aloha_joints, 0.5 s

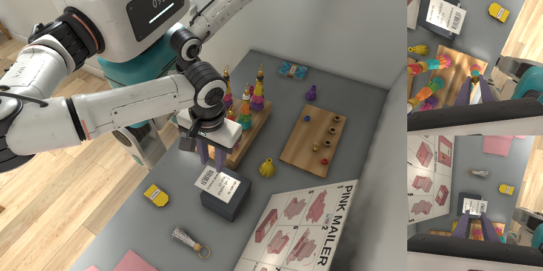R joints 113 48 -113 114 -79 79 -28, 416 -211 214, 0 -1 -100, -100 0 0, 33. L joints 104 -3 -108 115 96 -67 54, 256 -53 146, 0 0 -100, -87 -50 0, 23. Torso joints 405. Base. Camera 610 -468 773, -37 46 -81, 84 54 -8
[1.815, -0.045, -1.889, 2.004, 1.668, -1.176, 0.942, 0.18, 1.965, 0.834, -1.975, 1.981, -1.374, 1.380, -0.495, 0.26, 0.405, 0.000, 0.000, 0.000]

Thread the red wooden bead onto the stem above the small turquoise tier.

[1.825, -0.037, -1.873, 2.005, 1.684, -1.187, 0.933, 0.30, 1.965, 0.834, -1.975, 1.981, -1.375, 1.380, -0.494, 0.26, 0.406, 0.000, 0.000, 0.000]
